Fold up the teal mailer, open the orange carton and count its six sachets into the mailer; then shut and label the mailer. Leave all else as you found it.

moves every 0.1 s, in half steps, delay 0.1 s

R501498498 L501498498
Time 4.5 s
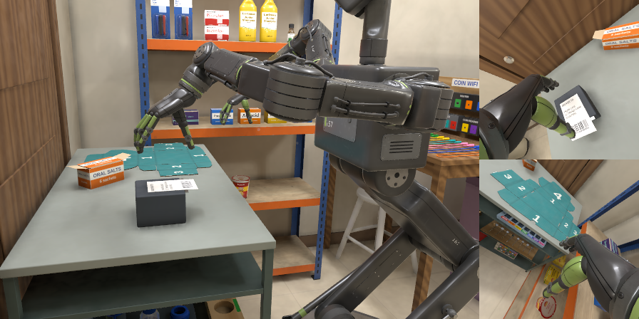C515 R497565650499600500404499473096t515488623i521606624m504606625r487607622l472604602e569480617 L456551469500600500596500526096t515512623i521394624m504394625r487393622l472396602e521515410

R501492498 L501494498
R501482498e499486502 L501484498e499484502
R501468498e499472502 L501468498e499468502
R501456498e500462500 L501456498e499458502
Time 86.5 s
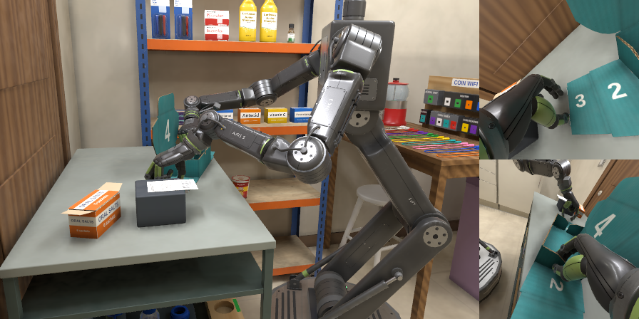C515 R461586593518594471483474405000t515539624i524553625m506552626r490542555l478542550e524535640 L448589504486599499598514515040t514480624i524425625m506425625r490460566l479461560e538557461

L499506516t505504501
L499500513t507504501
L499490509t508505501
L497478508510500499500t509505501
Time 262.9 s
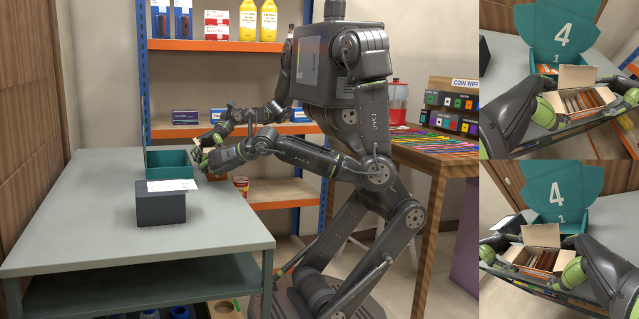C515 R476583562519562424403500476062t515508624i523586625m506585625r490540566l479539559e543555660 L483582534483562577597497523054t515488624i524420626m506419625r490457556l478458551e587571484

Rt500505500i500495500m500495500
Rt500505500i500495500m500495500
Rt500501500i501500500m500499500
Rt501506500i500498500m500498500r500500499
Rt501512499i500495500m500495499r500500497l500500498
Rt501515499i499493500m500493499
Rr500500497l501500497
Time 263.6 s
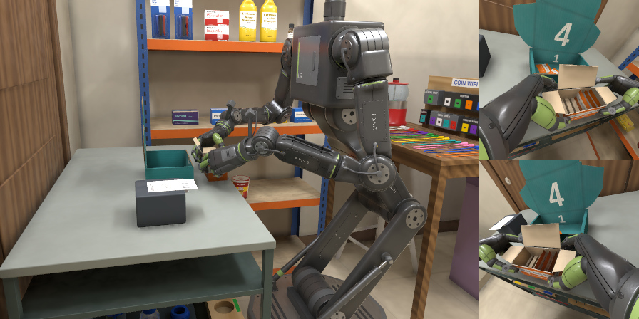C515 R476583562519562424403500476055t515512624i524582626m506582625r490540565l479539558e543555660 L483582534483562577597497523054t515488624i524420626m506419625r490457556l478458551e587571484

Rt501515498i499492499m500491498r500500497
Rl501501497
Rr500500497
Lt500486499i499506499m500507499
Rm500492499r500500497l500500498 Lt500495500i500502500m500502500
Lt500501500i500499500m500499500
Lt500503500i500497500m500497500
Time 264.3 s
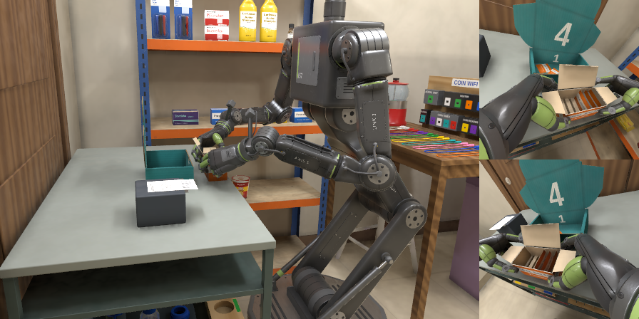C515 R476583562519562424403500476054t515512624i523581625m507581625r491540559l479540553e543555660 L483582534483562577597497523056t515490624i524419626m506418625r490457556l478458551e587571484

Rr499501498l500501499 Lt500505500i500495500m500495500
Lt500511500i500488500m500488500r500500503l500502503
Lt500508500i500490500m500491500r500501504l500501503
Rr500501499l500501499 Li500494500r500502507l501502506
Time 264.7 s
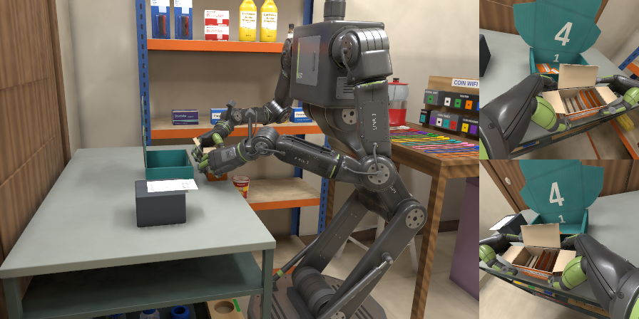C515 R476583562519562424403500476054t515512624i523581625m507581625r490541557l479541552e543555660 L483583534484562577597497523076t515499625i524408626m507408625r490458558l478459553e587571484

Lr500501504l501501503
Lr500500504l501502503
Rr500502499 Lr500500502l501501503
Lt500499500r500500502
Lr500500502l500500502
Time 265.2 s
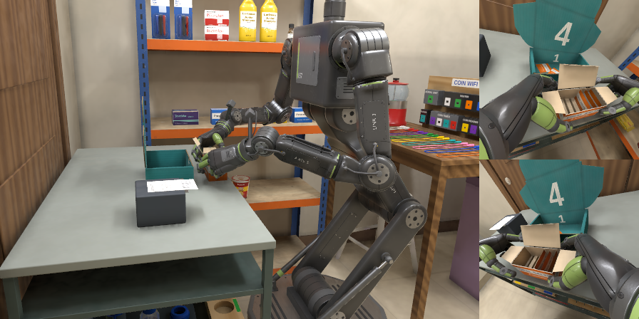C515 R476583562519562424403500476054t515512624i523581625m507581625r490542556l478541551e543555660 L483582534483562577597497523078t515500624i524407626m507407625r490459564l479461558e587571484

L500496496
L508482477494500501500r500501501
L514466459487500501500
L514448459480502501500
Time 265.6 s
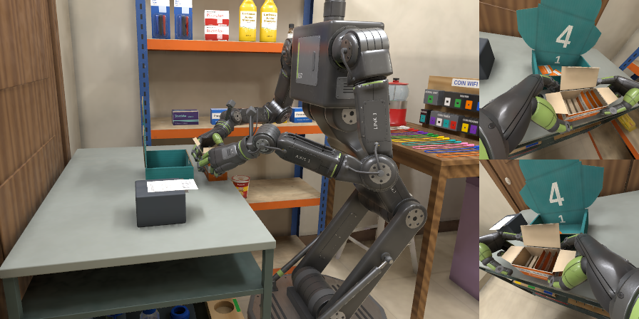C515 R476583563519562424403500476054t515512624i523581625m507581625r490543556l478541551e543555660 L484580531483564575597498524077t515499624i524407626m507407625r490460566l479461559e587570483

L508436472472506503500
L500442493466516509500
L497452508464526515500
L496460517465530518500
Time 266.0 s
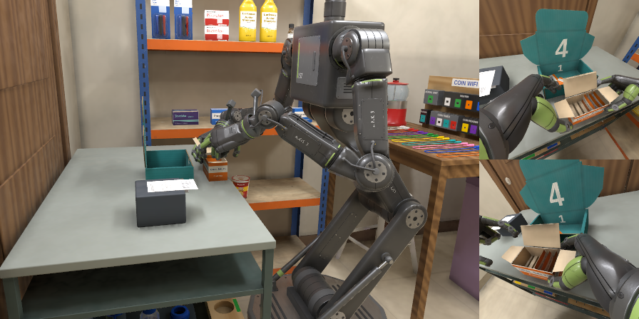C515 R476583562519562424403500476054t515512624i523581625m507581625r490543556l478541551e543555660 L485567527485580558599510511077t515499624i524407626m506407625r490460566l479461559e578568474

L497462519467532519500
R502494497503500502500 L496462521465534521500
R502488494508500503500 L497466519465532521500
R503486492512500503500 L498468522467534522500
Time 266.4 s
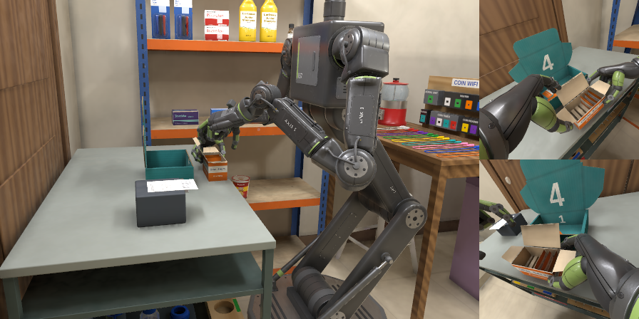C515 R476582562518564425403500476054t515512624i523581625m507581625r490543556l478541551e543556659 L484560531484591538595524483077t515499624i524407626m506407625r490460566l479461559e565564468

R502486494512500503500 L499474523468536520500
R502486494511500502500 L498482525469538518500
R502486494511500502500 L498492525471540519500
R503486495512500503500 L499498528474540519500
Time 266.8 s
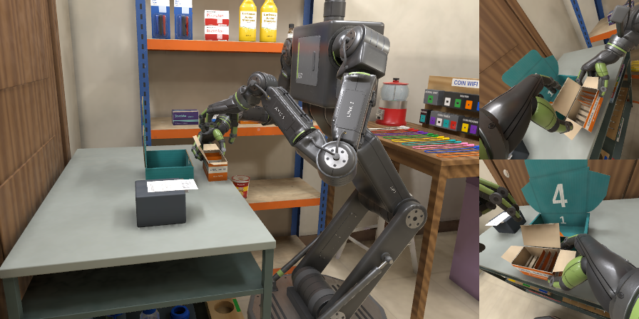C515 R476580561517571431403500476054t515512624i523581625m507581625r490543556l478541551e541558657 L483557535478596520581529450077t515499624i524407626m506407625r490460566l479461559e554559464

R503488495512500503500 L499500528475540517500
R502492497 L501500529475542517500
R501496498 L501500529475542517500
L501500529475542517500
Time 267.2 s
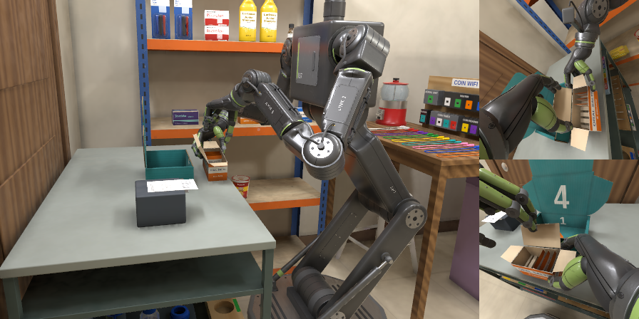C515 R476578560516575435403500476054t515512624i523581625m507581625r490543556l478541551e540559655 L482557541470595508557525422077t515499624i524407626m507407625r490460566l479461559e546554463

L500500526473542516500
L500502526473542516500
L501502524476538515500
L502500515486524510500
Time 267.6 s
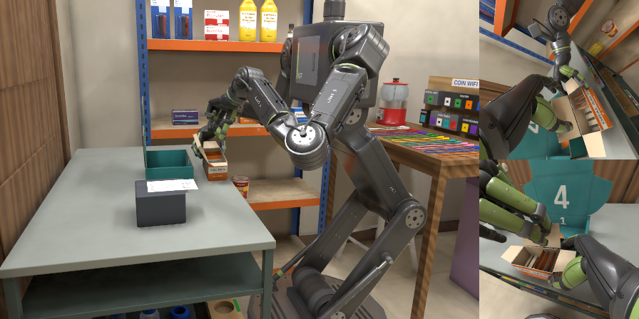C515 R476578560516575435403500476054t515512624i523581625m507581625r490543556l478541551e540559655 L482558547460592500527512405077t515499624i524407626m506407625r490460566l479461559e536548463

hold
hold
hold
hold
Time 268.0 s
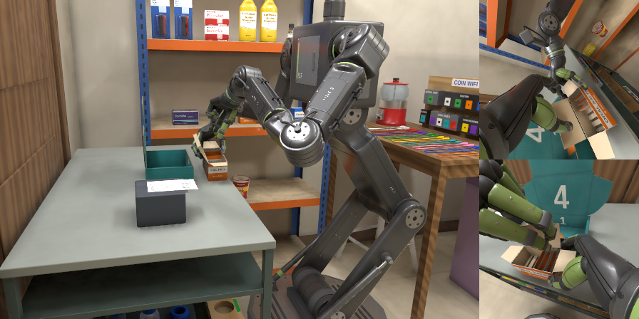C515 R476578560516575435403500476054t515512624i523581625m507581625r490543556l478541551e540559655 L482558548458591500523511403077t515499624i524407626m506407625r490460566l479461559e535548463

hold
R504498498
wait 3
Lt500501500i499500500m500501500
Lt500503500i497496500m499514497
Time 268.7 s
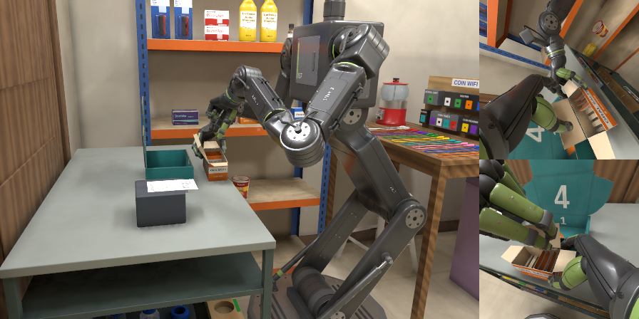C515 R476579560516575435403500476054t515512624i523581625m507581625r490543556l478541551e540559655 L482558548458591500524511403077t515499624i524407626m506407625r490460566l479461559e536548463

Lt500508500i495492500m498533484
Lt500511499i493490498m499544462
Lt500509499i494493498m501531457
Lt500505499m501515471
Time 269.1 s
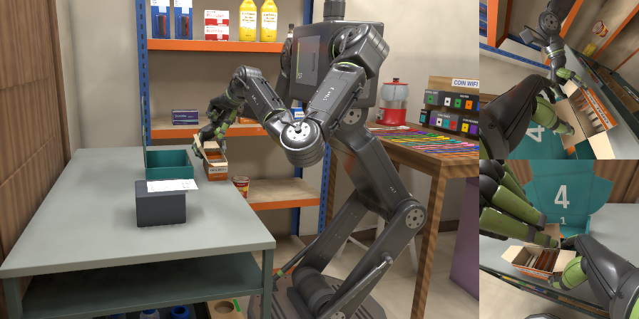C515 R476579560516574435403500476054t515512624i523581625m507581625r490543556l478541551e540559655 L482558548459591500524511403070t515510624i517398625m505453590r490460566l479461559e536548463

hold
Lm500502494
hold
L503504499t500488501i500512501
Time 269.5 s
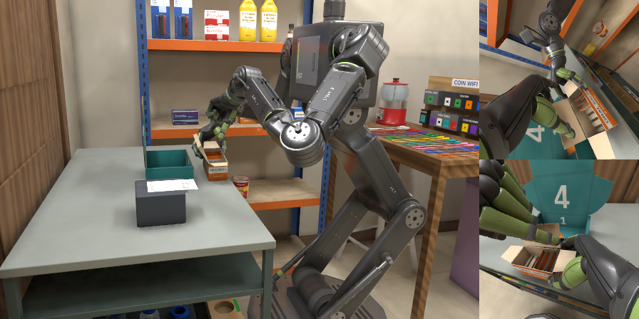C515 R476579560516574435403500476054t515512624i523581625m507581625r490543556l478541551e540559655 L482558548458591500524511403071t515512623i515395624m506457576r490460566l479461559e536548463

L502514497502498501500t500489501
L502524497504498500500t500486501i500513501
L502526497506498502500t500488500i500512500
L502526497505498503500t500488500i500513500
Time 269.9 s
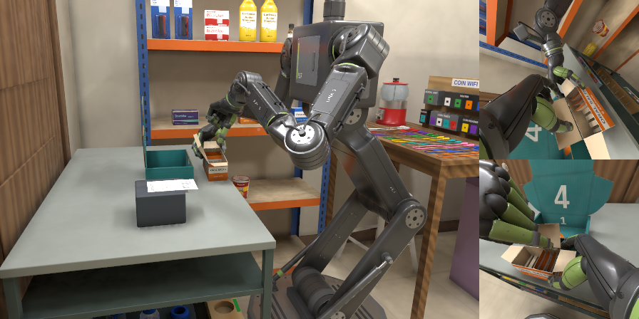C515 R476579560516574435403500476054t515512624i523581625m507581625r490543556l478541551e540559655 L482562547458591502525513404051t515498625i515409625m506457575r490460566l479461559e538549463

L502524494505498503500t500488500i500511500
L500524496504498500500t500489500i500512500
L502526497504496500500t500490500i500512500
L502520497504498500500t500491500i500512500
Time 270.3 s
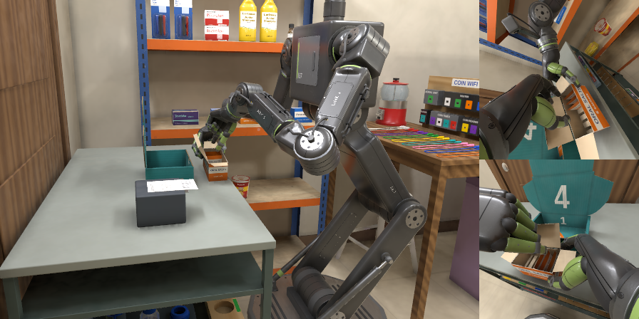C515 R476579560516575435403500476054t515512624i523581625m507581625r490543556l478541551e540559655 L481568547457590504527517405026t515482625i515427626m506457575r490460566l479461559e545553461

Lt500491500i500512500
Lt500490500i500512500
Lt500489500i500506500
Lt500496499i500503499
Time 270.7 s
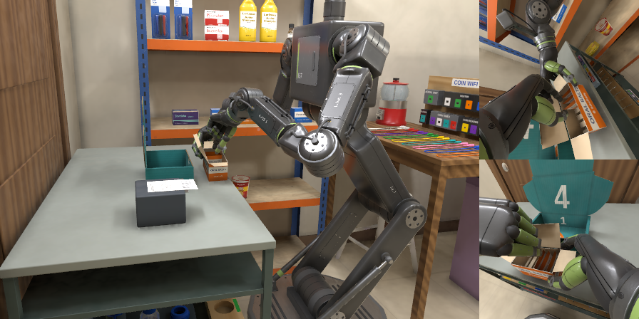C515 R476578560516575435403500476054t515512624i523581625m507581625r490543556l478541551e540559655 L481570546457590505527518405007t515471625i516440626m506457575r490460566l479461559e546553461

Lt500495498i501508498m500500499r500500499l500500499
Lt500496500i500502500r499500500l500499500
L502496501t500498501
Lt500498501r500500501l500500501
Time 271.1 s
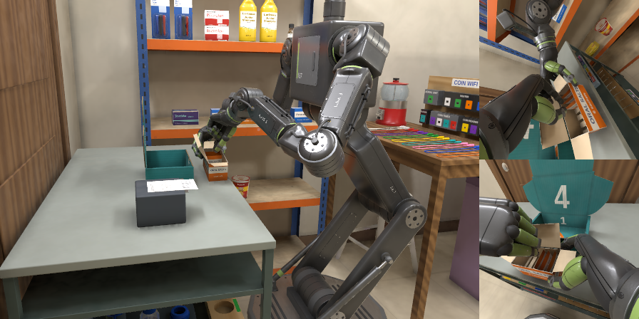C515 R476579560516575435403500476054t515512624i523581625m507581625r490543556l478541551e540559655 L481569547457590505527518405001t515466624i516444625m506457574r490460566l478461559e546553461

L502498501t500497499i500503499
Lt500498500i500499500m500500501
hold
hold
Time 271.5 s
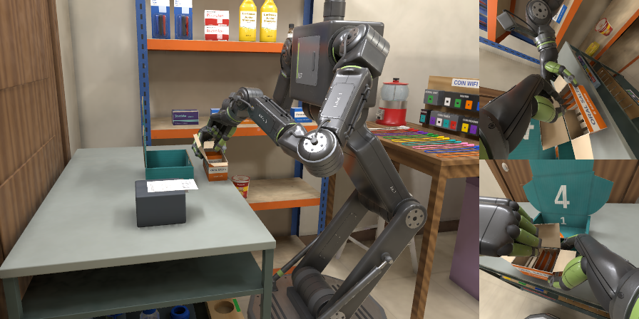C515 R476579560516575435403500476054t515512624i523581625m507581625r490543556l478541551e540559655 L481569547457590505527518405000t515464624i516444625m506457575r490460566l478461560e546553461

hold
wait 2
L504510500497500501500
L505522503
L504524505497500501500
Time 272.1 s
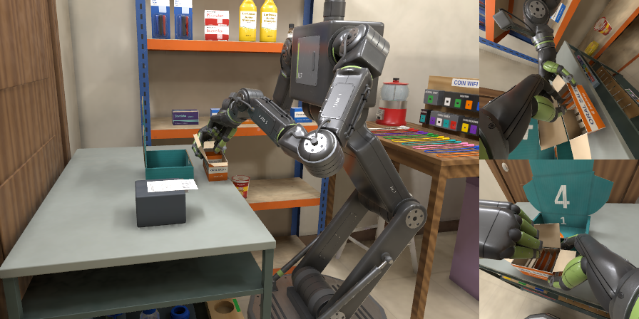C515 R476579560516575435403500476054t515512624i523581625m507581625r490543556l478541551e540559655 L482572547457590504527517405000t515464625i516443625m506457575r490460566l478461560e546554462

L503518502
L502512501
L502512501
L502510501
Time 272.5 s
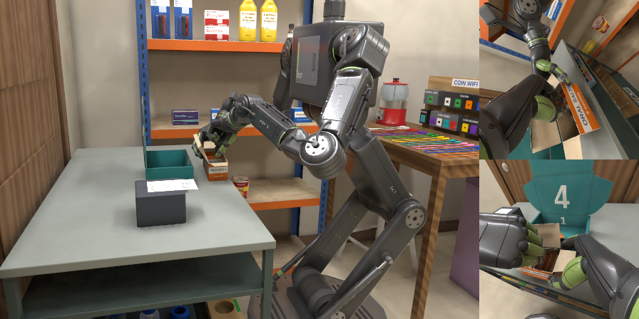C515 R476578560516575435403500476054t515512624i523581625m507581625r490543556l478541551e540559655 L482576548457590503527516405000t515464625i516443625m506457575r490460566l478461560e548555462

L502506501
hold
hold
hold
Lt500495500i500504501
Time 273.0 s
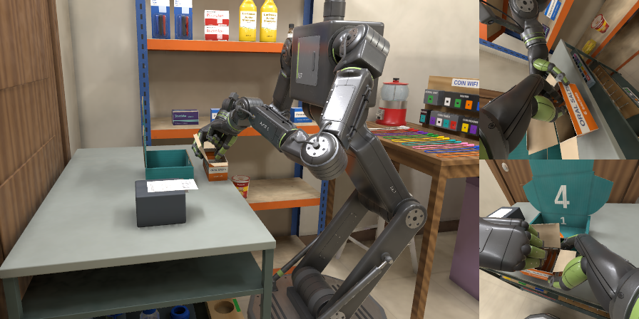C515 R476579560516575435403500476054t515512624i523581625m507581625r490543556l478541551e540559655 L482577548457590503527516405000t515464625i516443625m506457575r490460566l478461560e548555463

hold
Lt500494500i501506500
Lt500497499i501506498m500500499
Lt501493497i502510497m500500498r500500498l501500498
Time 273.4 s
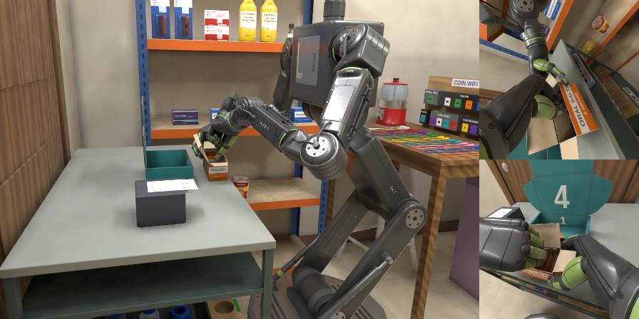C515 R476579560516575435403500476054t515512624i523581625m507581625r490543556l478541551e540559655 L482577548457590504527516405000t515461625i516445627m506457575r490460566l478461560e548555463

Lt501488495i502514495m500500497r500500497
Lt501487495m500500497r500500497l501499497
Lm500500497r500500497
Lt501488496m500500497r500500497l501500497
Lm500500497r500500497l500500498
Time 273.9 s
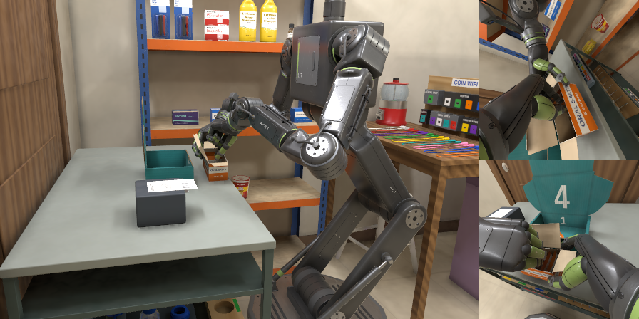C515 R476579560516574435403500476054t515512624i523581625m507581625r490543556l478541551e540559655 L482577548457590504527516405000t515461624i516446626m506457571r490460563l479460556e548555463

hold
L502486497m500500497r500500497l500500498
L503464492
L502444489502500501500m500500497r500499497l500499498
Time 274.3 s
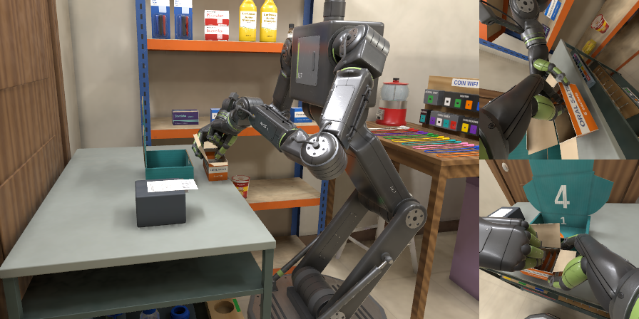C515 R476579560516574435403500476054t515512624i523581625m507581625r490543556l478541551e540559655 L482575547457590503527516405000t515461624i516446626m506456567r490460559l479460554e547554462

L502432485503500499500
L502424482507502500500t502488496m500499497l500499498
L498422477513506499500e488472474
Rt500515498i501493499m499492498 L489426472518508497500r499499499l500499499
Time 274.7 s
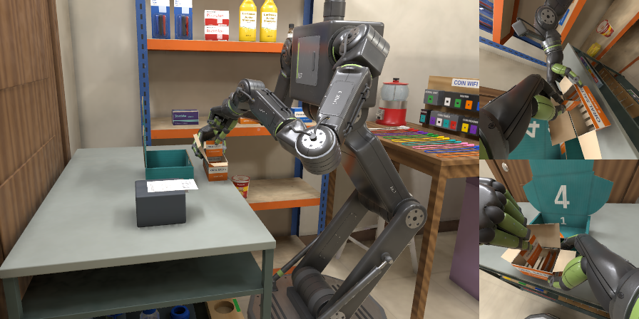C515 R476578560516574435403500476054t515512624i523581625m507581625r490543556l478541551e540559655 L482560544457590508525521405000t515461624i516446626m506456564r490459557l478459552e543548458

L480434468524510496500
L460452470524510496500
L438472475520510494500r500498499
L424492485517508492500
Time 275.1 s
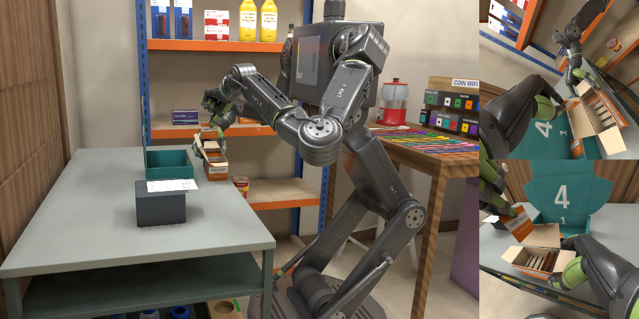C515 R476578560516575435403500476054t514512624i524581625m506581625r490543556l478541551e540559655 L477548539460589523520533408000t515461624i516446626m506455563r490459556l478458551e543543453

L416510498515506495500
L417528511509506501500
L424542522506504506500
L428548530505504510500
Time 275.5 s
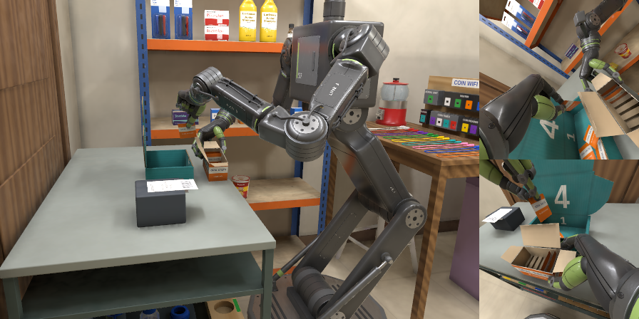C515 R476579560516575435403500476054t514512624i524581625m506581625r490543556l478541551e540559655 L457551539464586536515543411000t515461624i516446626m506455563r490457556l478458551e532544462

L431552534502504511500
L433554533501504513500
L440554531502504511500
L453556525502504508500
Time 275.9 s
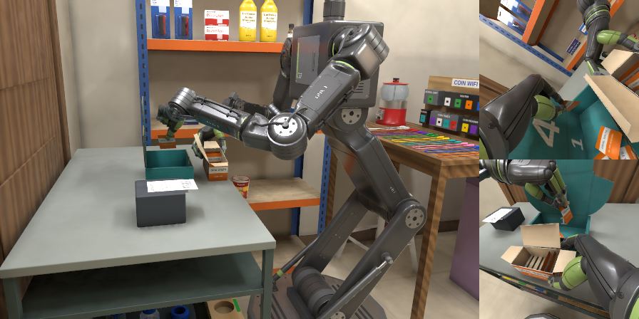C515 R476579560516575435403500476054t514512624i524581625m506581625r490543556l478541551e540559655 L440563547459582540509547412000t515461624i516446626m506455563r490457556l478458551e525546476

Rt502516499i499494500m500493499 L471558519501502503500
L487560513
L497558508501498498500
L501544506
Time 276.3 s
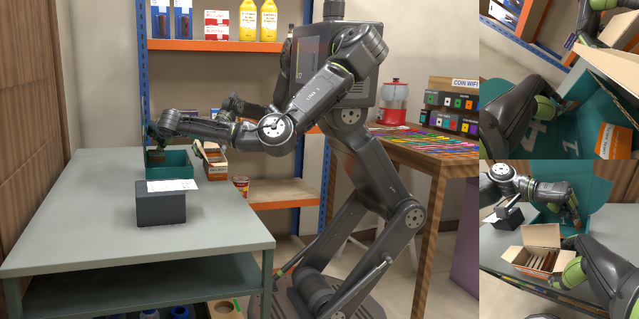C515 R476579560516574435403500476054t515512624i524582625m506581625r490543556l478541551e540559655 L434576551458581541507548412000t515461624i516446626m506455563r490457556l478458551e523548485

L502520501501500498500
L501502498
hold
hold
